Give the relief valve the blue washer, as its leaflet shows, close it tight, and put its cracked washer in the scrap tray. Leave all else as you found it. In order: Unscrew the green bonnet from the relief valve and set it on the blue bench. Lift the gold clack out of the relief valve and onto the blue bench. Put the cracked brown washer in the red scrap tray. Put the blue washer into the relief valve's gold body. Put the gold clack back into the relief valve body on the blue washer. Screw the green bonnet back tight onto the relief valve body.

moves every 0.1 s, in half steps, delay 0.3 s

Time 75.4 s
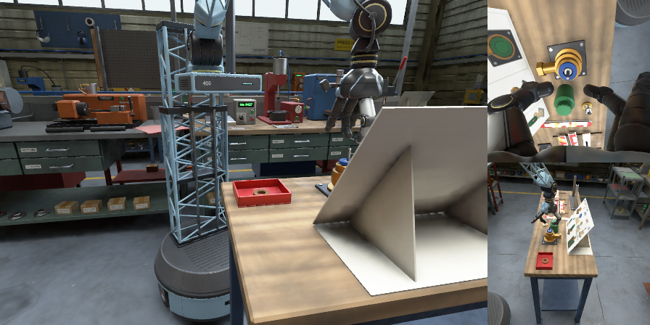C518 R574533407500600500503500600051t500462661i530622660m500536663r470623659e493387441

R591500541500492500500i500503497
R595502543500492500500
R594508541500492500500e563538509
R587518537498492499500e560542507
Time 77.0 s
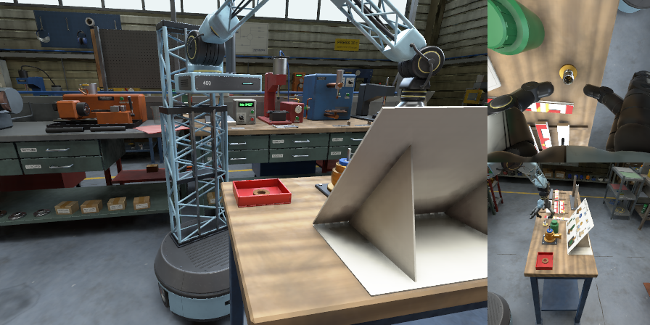C518 R622555429499600500487500599051t500462661i530618662m500536663r470624657e531416446

hold
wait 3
R498508499
R498520499
R501534498
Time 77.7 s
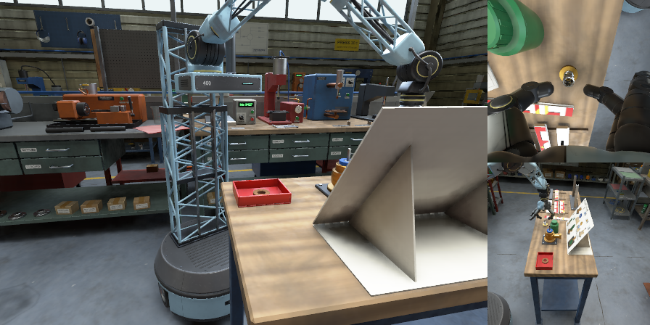C518 R622557429500600499486501599051t500462661i530619662m500536663r470624657e532417446

R501542498
R500544500
R500538500
R498528499
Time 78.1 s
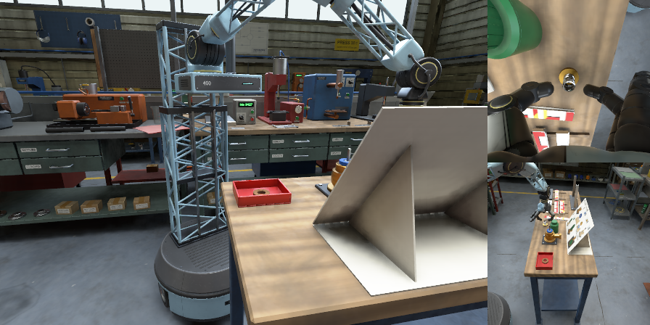C518 R623562429500600500486500599051t500462661i530619662m500536663r470624657e533419445

R498520499
R500512500
R500508500
R500506500
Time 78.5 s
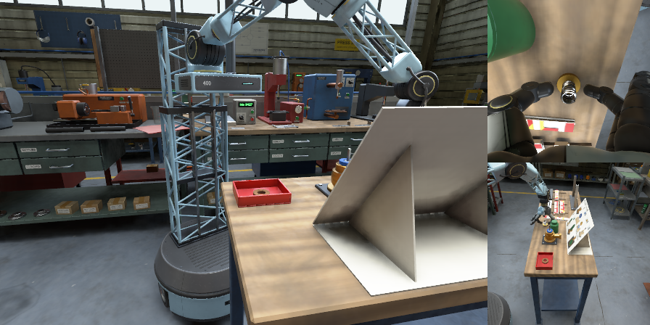C518 R622570429500600500486500599051t500462661i530619662m500536663r470624657e535425445

hold
hold
hold
Rt500504497m500497497
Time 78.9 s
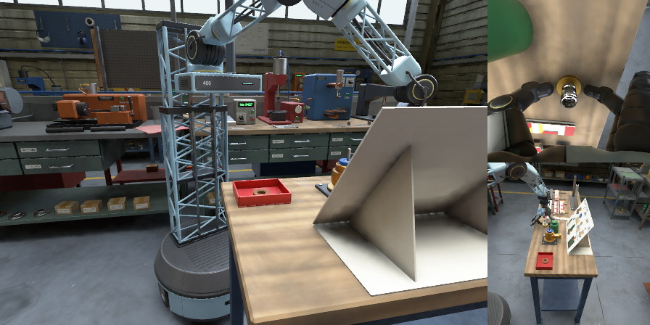C518 R622572429500600499486501599051t500462661i530619662m500536663r470624657e536426445

Rt500507497m500493497
Rt500510498m500490498
Rt500509499m500495500
Rt500507500m500501500
Rt500504499i500505495m500497499
Rt500506497i500503498m500492497r500495504
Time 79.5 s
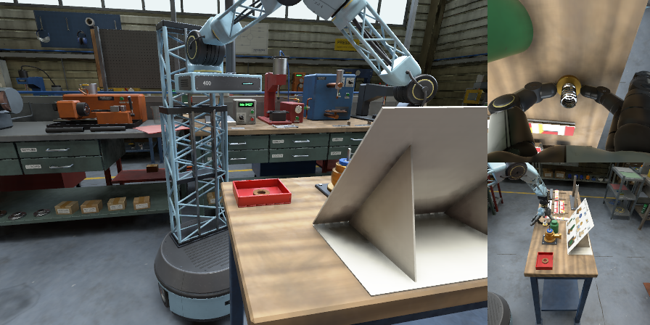C518 R622572429500600499486501599038t500468658i530619662m500529660r470624657e536426445

Rt500507496i500498501m500488496r500493506
Ri500494504m500488496r500492506
Ri500492506r500492506
Ri500492505r500492506
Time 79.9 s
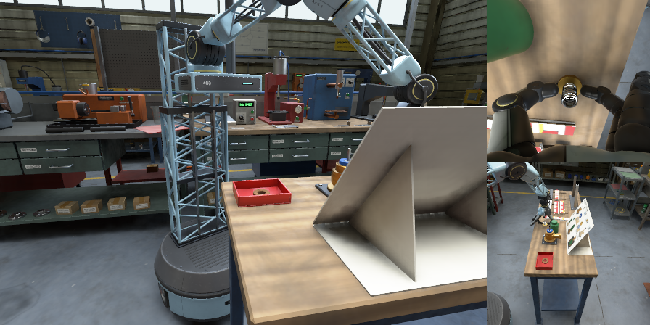C518 R622571429500600500486500599037t500470659i530620662m500531660r470622659e536426445

Ri500492505r500492505
Ri500492505r500492505
R500498500t500508496i500492505r500492505
R500490500i500492505r500492505
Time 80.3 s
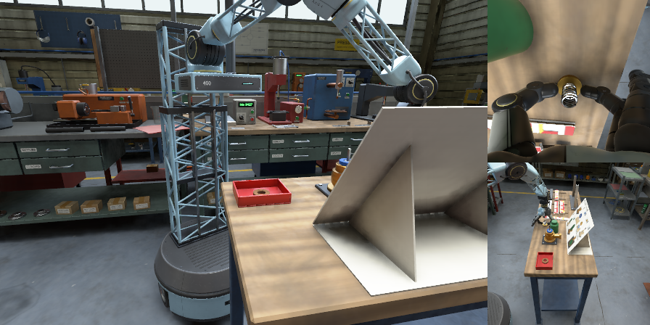C518 R622571429500600500486500599037t500470659i530610668m500530660r470612667e536426445

R500478500i500493503r500492505
R499468497i500495502r500492504
R496454498i500496501
R496436500502498501500i500497501r500496501
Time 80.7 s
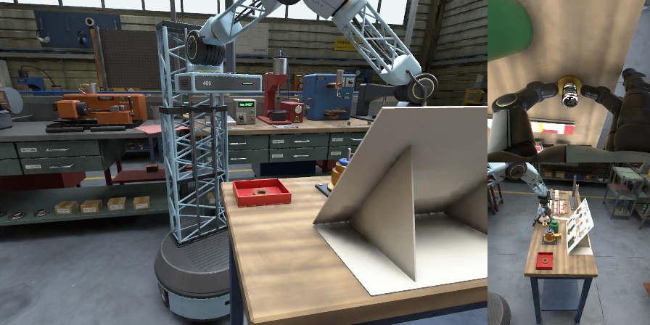C518 R622570429500600500486500599037t500470659i530602673m500530660r470603672e535426445

R488416496502496501500
R480404491500494500500
R468406488500494500500
R459418483500494500500
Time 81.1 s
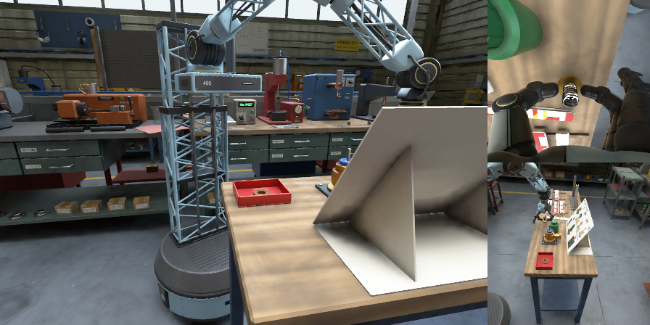C518 R622559429500600500485500599037t500470659i530596675m500531660r470595676e533419445

R449434477502494501500e440452489
R439448474502494501500
R426464468502494501500
R415478464502494501500
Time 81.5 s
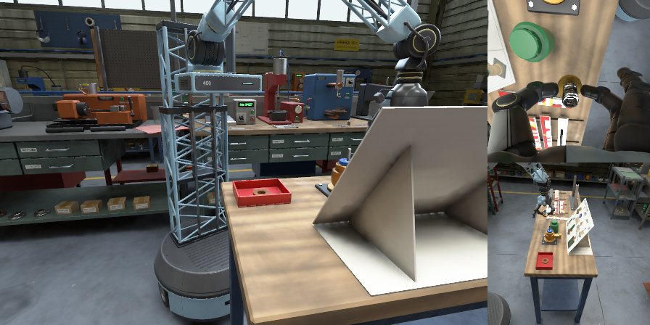C518 R615540425501600499480501598037t500470658i530595676m500531660r470595676e523404445

R408490460502494501500
R406496459502494501500
R413498463500494500500
R425500467499496502500
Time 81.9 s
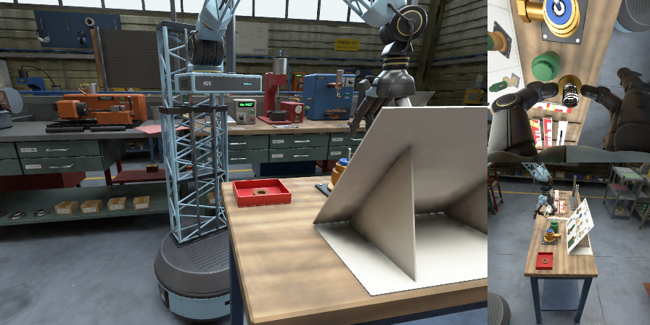C518 R598533418500600500476500597037t500470658i530595676m500531660r470595676e509396442

R435500473501496503500
R446500478
R457498482500498500500
R468498488
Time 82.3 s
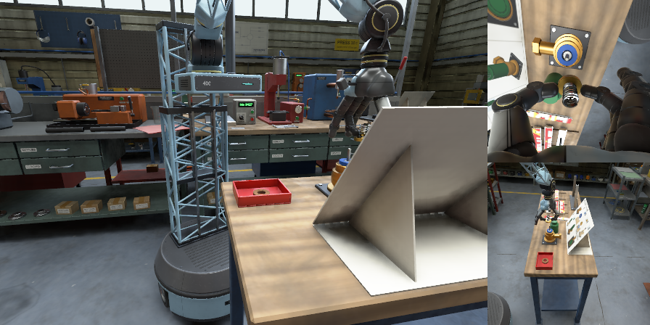C518 R580533410500600500472500596037t500470658i530595676m500531660r470595676e496391439

R481498492
hold
hold
hold
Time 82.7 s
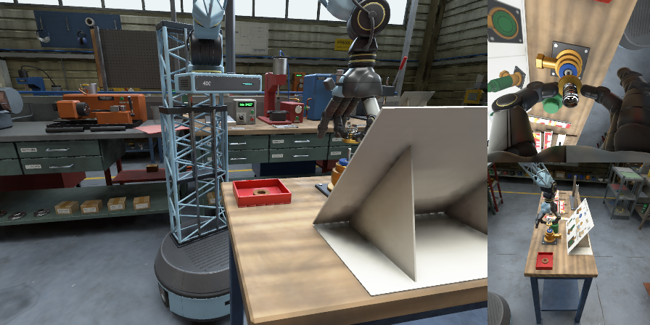C518 R572533407500600500471500596037t500470658i530595676m500531660r470595676e489389438

hold
hold
hold
hold
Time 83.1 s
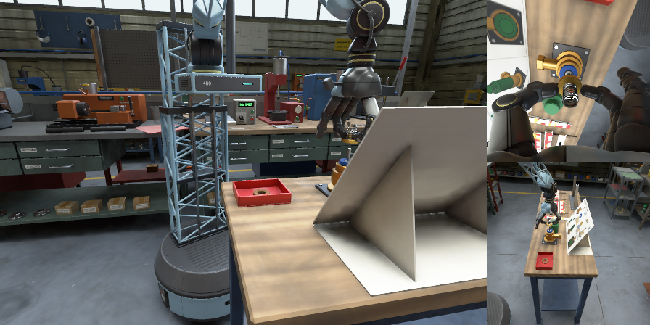C518 R571533406500600500471500596037t500470658i530595676m500531660r470595676e488389438

R501506498
R500514496
R499518497
R500518500
R502520501
R500520500e501516489
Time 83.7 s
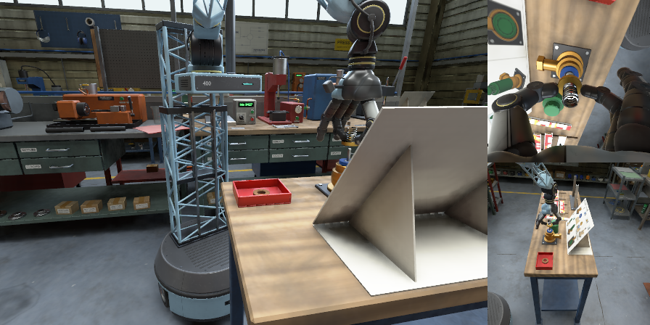C518 R572535406500600500471500596037t500470658i530595676m500531660r470595676e489390438

R500520500
R498518499
R500518500
R500520500
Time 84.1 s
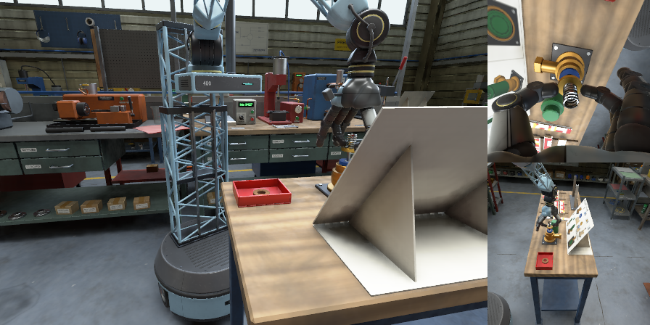C518 R572540406500600500471500596037t500470658i530595676m500531661r470595676e490393436

R500518500
R500514500
hold
hold
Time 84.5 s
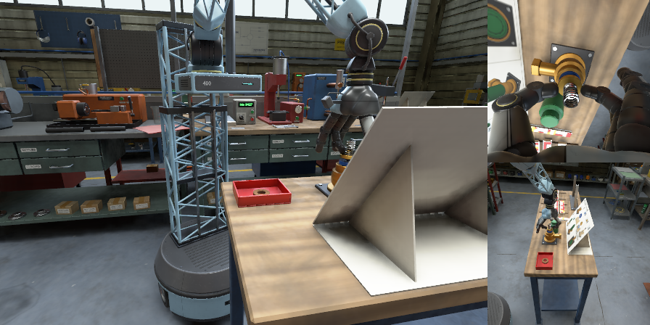C518 R572544406500600500471500596037t500471658i530595676m500531661r470595676e491396434

hold
R500502500t500504499m500494498
R500504500t500501500m500499500
Rt500499500m500501500
hold
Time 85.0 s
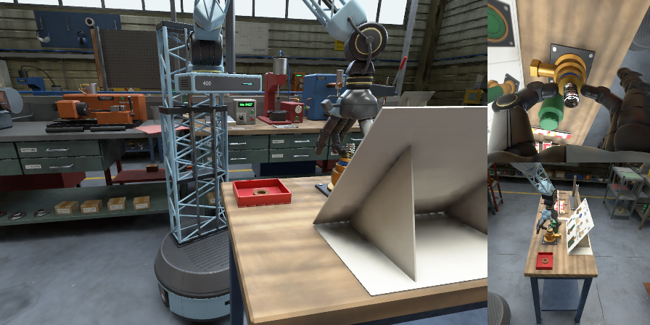C518 R572546406500600500471500596037t500471658i530595676m500531661r470595676e492397434

Rt500498499m500502500
R500500500t500497500i500502499m500502500r500502499
R500488500t500494500i500504498m500506503r500504498
R500474500t500491506i500514492m500508508r500516492
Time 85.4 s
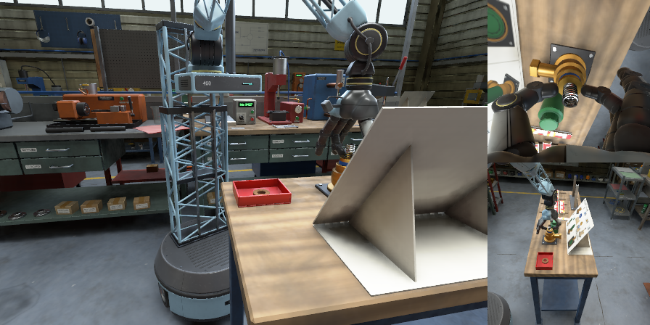C518 R572546406500600500471500596038t500470658i530595676m500532660r470595676e492397434

R499454502t500488511i500517490m500509511r500520489
R499442502t500489514i500520487m500509514r500516490
R500438500t500490512i500515490m500509510r500513490
R501442498t500490507i500510492m500509505r500509492
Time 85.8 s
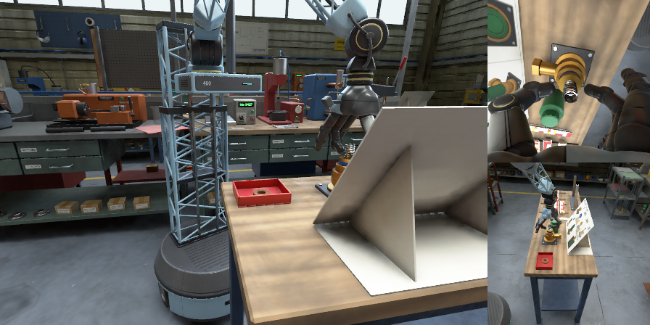C518 R572542406500600500471500596053t500463662i530604671m500539666r470606671e491396435

R510454498502498501500t500492503i500505496m500506501r500507495
R521466500500496500500
R537478499500494500500i500502499r500502499
R551484498500492500500t500499499
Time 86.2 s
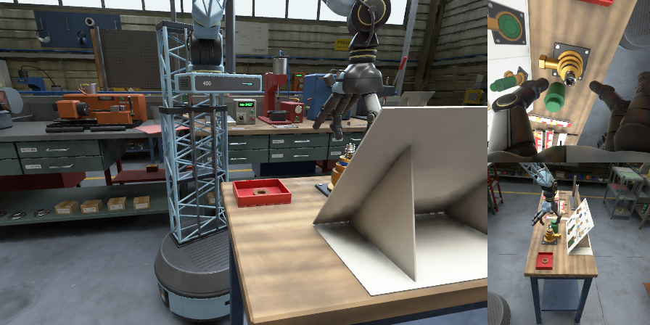C518 R572530406500600500470500596080t500448676i530622659m500551678r470622659e487388438

R569490494500490500500
R579498492500488500500
R580506495500488500500
R573512495500488500500
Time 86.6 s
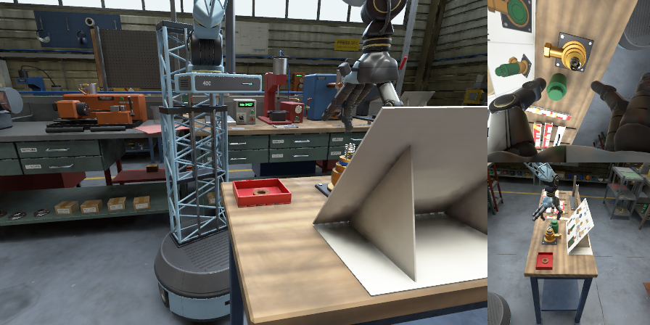C518 R581525405500600500466500594085t500445676i530625657m500553678r470625657e490389439

R559520495498490499500
R546530495498492499500
R529534497498494499500
R517534498498496499500
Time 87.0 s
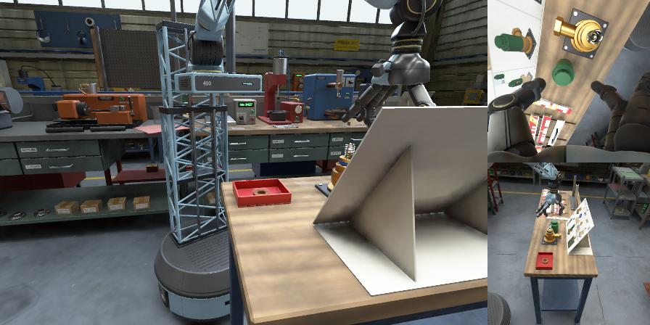C518 R597526404500600501457499590086t500444676i530625657m500553678r470624658e501398437

R507528499
R503520499500498500500
R500510500
hold
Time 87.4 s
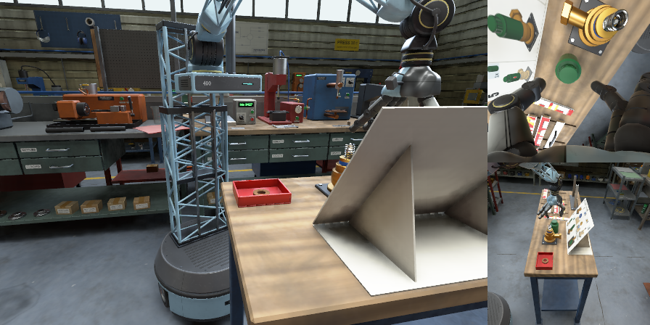C518 R603534404500600500453500588086t500444676i530625657m500553678r470624658e508405436

hold
hold
hold
hold
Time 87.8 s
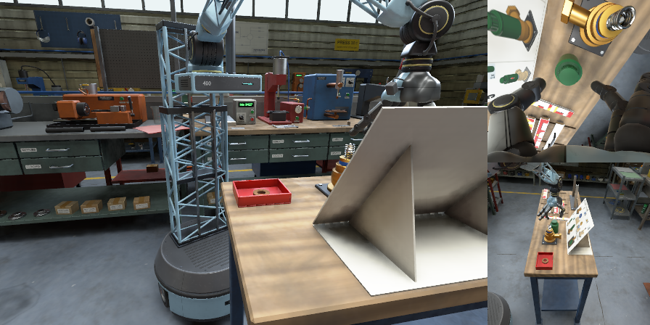C518 R603536404500600500453500588086t500444676i530625657m500553678r470624658e509407436

hold
R500512500
R500528500
R500548500e507532488
R500562500
R501564498
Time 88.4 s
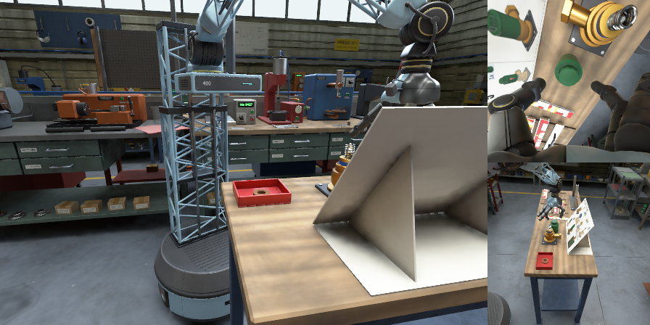C518 R603538404500600500453500588086t500444676i530625657m500553678r470624658e509407435

R502556501
R500542500
R500530500
R498518499
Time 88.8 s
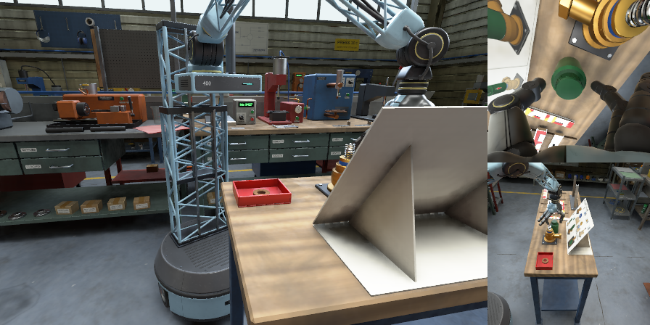C518 R604550403499600501453499588086t500444676i530625657m500553678r470624658e512415433

R500514500
hold
R500502500
hold
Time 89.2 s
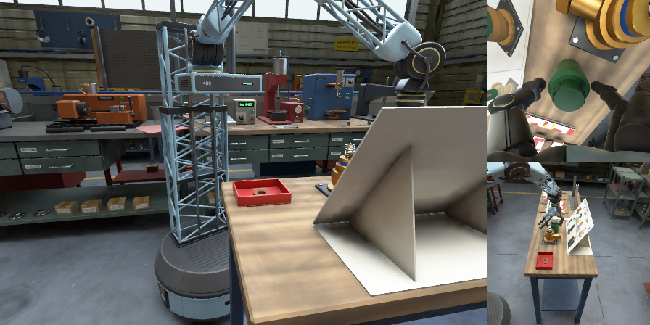C518 R604556404499600500453499588086t500444676i530625657m500553678r470624658e514420432

hold
Rt500504500m500496500
Rt500507500m500493500
Rt500510494m500490494
Rt500512489m500489489
Rt500509490m500496495
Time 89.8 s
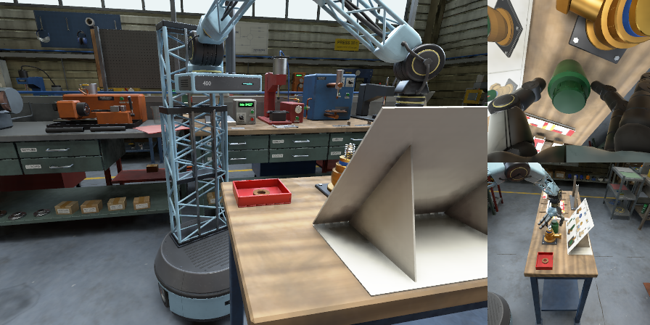C518 R604557404500600500453500588085t500445676i530625657m500553678r470624658e514420432

Rt500505499m500494501
Rt500510502i500497503m500481500r500498502
Rt500517500i500493506m500468494r500494505
Rt500521497i500491507m500466491r500490508
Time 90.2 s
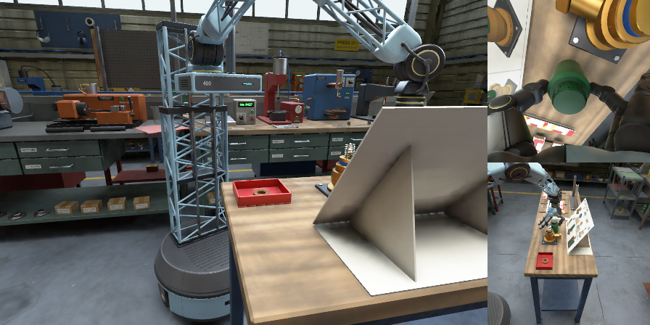C518 R604557404499600500453499588067t500455668i530625657m500545671r470624658e514420432

Rt500523494i500492506m500468490
Ri500492506r500492506
Ri500492505r500492505
Ri500492505r500492505
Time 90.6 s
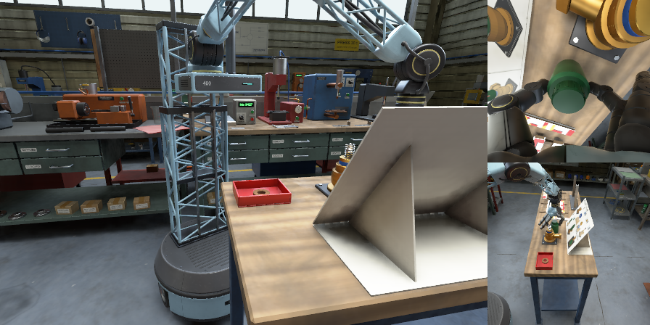C518 R604557404499600500453499588064t500455671i530618663m500542673r470618663e514420432

R497496501i500492505r500493504
R497490501i500492505r500492504
R500480500i500492504r500493504
R500468500498498499500i500495502r500494503
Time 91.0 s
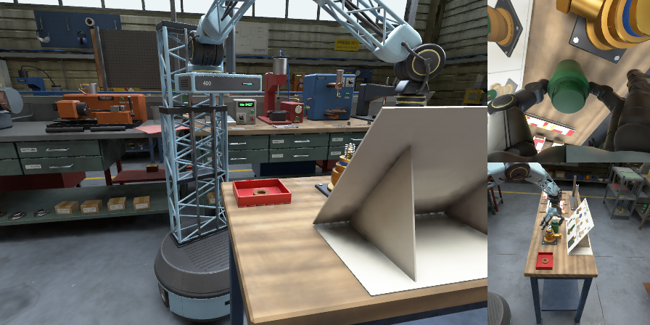C518 R604557403500600500453500588064t500455671i530608670m500542673r470608670e514420432

R500454500500494500500i500497501r500495502
R498434499500488500500i500496502
R496418500500482500500r500497501
R492404502500474500500
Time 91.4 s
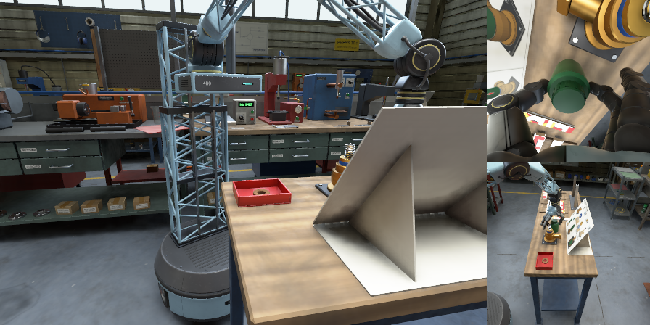C518 R604554404500600500452500588064t500455671i530598675m500543673r470599674e513417433

R487398502500470500500
R481398501502466501500e452454504
R473408504502466501500
R465422502502470501500
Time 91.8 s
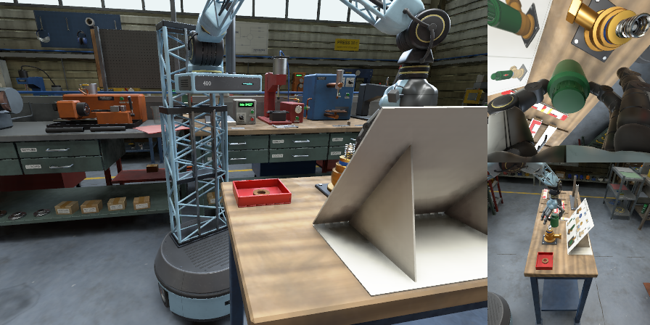C518 R603537404500600500441500580064t500455671i530595676m500543673r470595676e508408434

R461438504502476501500
R456458506500480500500
R447476506500480500500
R436488505502480501500
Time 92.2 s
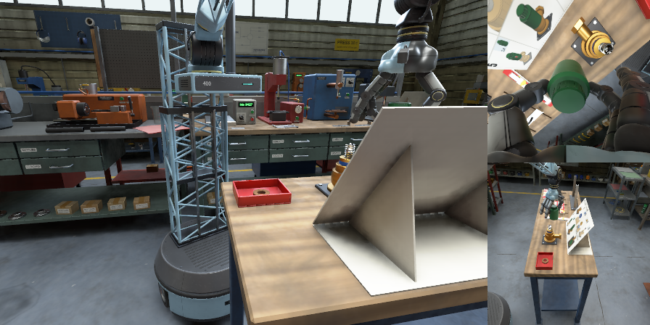C518 R597518404500600500423500564064t500455671i530595677m500542673r470595676e497397436

R432494505502480501500
R434498506502482501500
R442504508502484501500
R454510505500488500500
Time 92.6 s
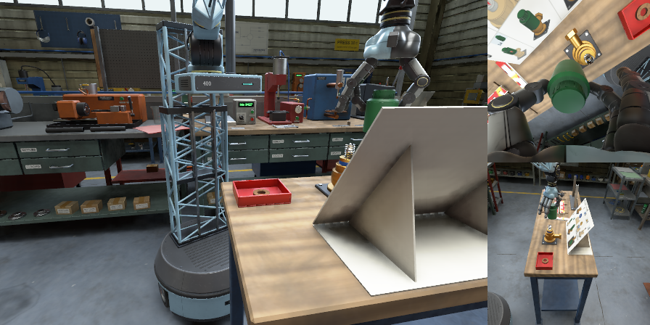C518 R586512405500600500414501551064t500455671i530595677m500542673r470595676e486390437

R470514502500492500500
R486514501
R496510500501498503500
R498504499
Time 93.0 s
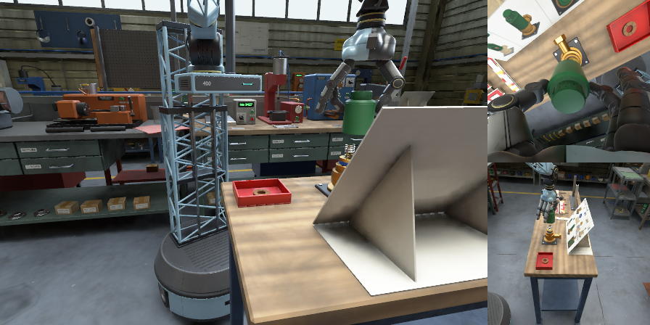C518 R573513406501600500408501540064t500455671i530595677m500542673r470595676e476387437

hold
hold
hold
hold
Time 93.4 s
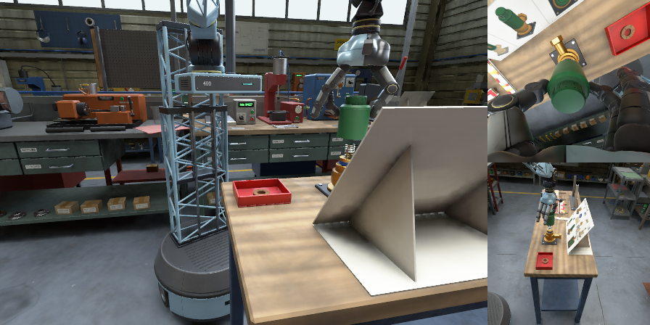C518 R571515406500600500407500538064t500455671i530595677m500542673r470595676e476388436

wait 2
R502510501
R503524499
R503544499
R502558501e509534480
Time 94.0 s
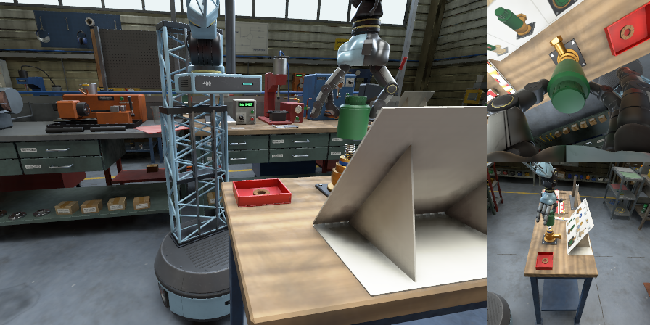C518 R571516406500600500407500538064t500455671i530595677m500542673r470595676e476388436

R499562502
R500552500
R500536500
R499522502
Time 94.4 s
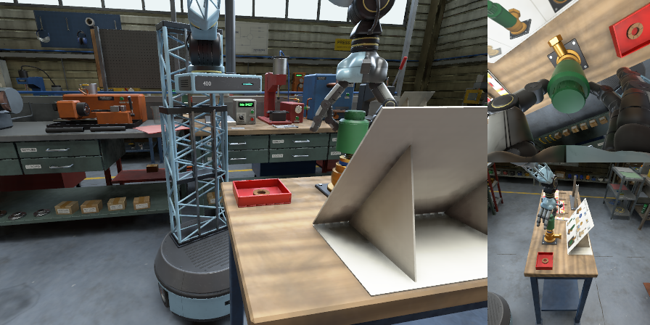C518 R572527406499600500407499538064t500455671i530595677m500542673r470595676e478393433

R499516502
R500512500
R500510500
R498508499
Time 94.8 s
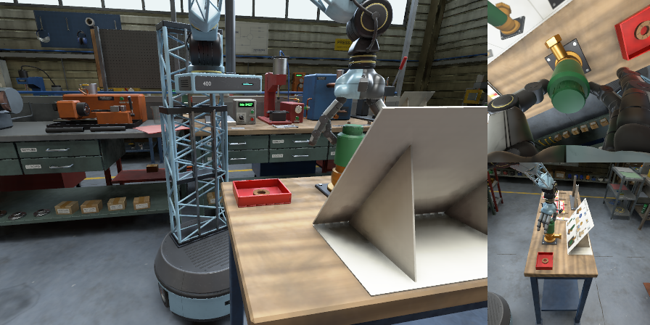C518 R572534406500600500407499538064t500455671i530595677m500542673r470595676e480398430

R498504499
hold
R499500497
hold
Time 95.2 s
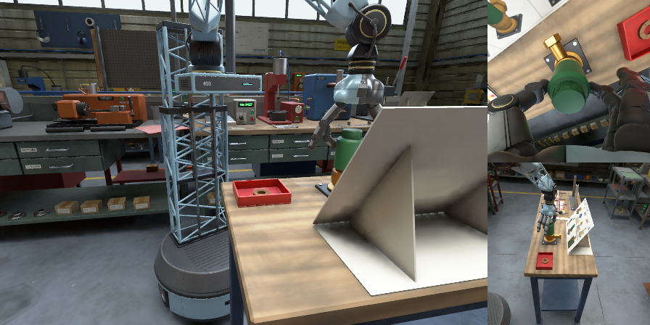C518 R572537407500600500407500538064t500455671i530595677m500543673r470595676e481399430

R499500497498502499500
R499500497498508499500
R499500497500516500500
R499500497501526498500
R499500497501536498500
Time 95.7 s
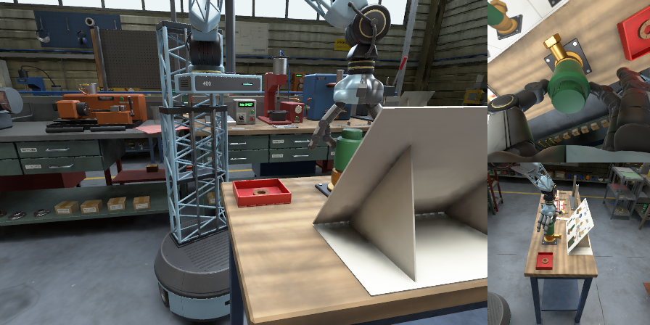C518 R572537407500600500408500539064t500455671i530595677m500543673r470595676e481399430

R499500497500552500500
R499500497500568500500
R499500497498582499500
R497500496498590499500
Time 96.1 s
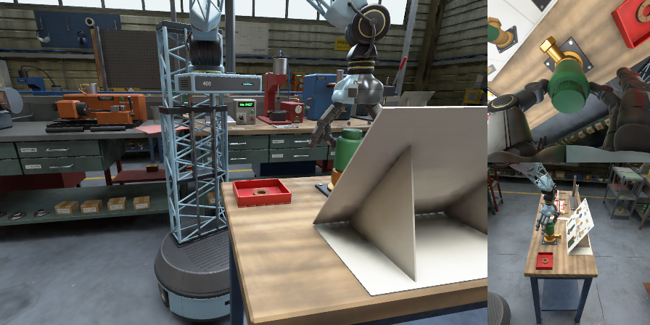C518 R572537407500600500419500558064t500455671i530595677m500543673r470595676e482398431

R499500497500592500500
R499500497500594500500
R499500497498596499500
R498500499498596499500
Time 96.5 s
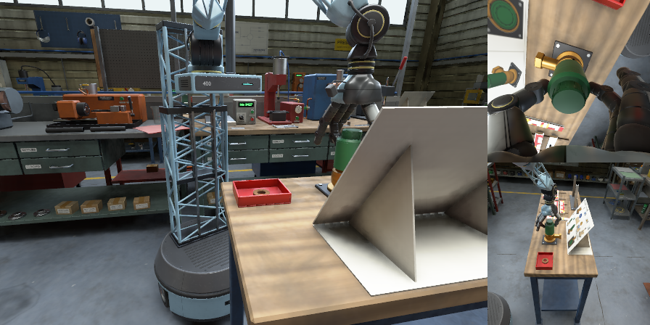C518 R572537406500600500468500595064t500455671i530595677m500543673r470595676e488392436

R498500499500598500500e530482525
R499500497500598500500
R498500499498598499500
R498500499498598499500
